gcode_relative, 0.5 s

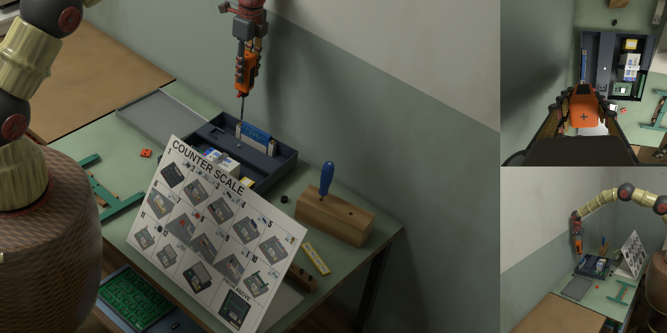R 730 -257 247, -1 -1 -100, -98 18 0, 41. Base. Camera -845 -790 1367, 72 22 -66, 36 -93 8

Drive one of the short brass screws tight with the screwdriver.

G91 G1 X1.8 Y4.3 Z-5.5 A0.0 B0.0 C0.0 S29.9
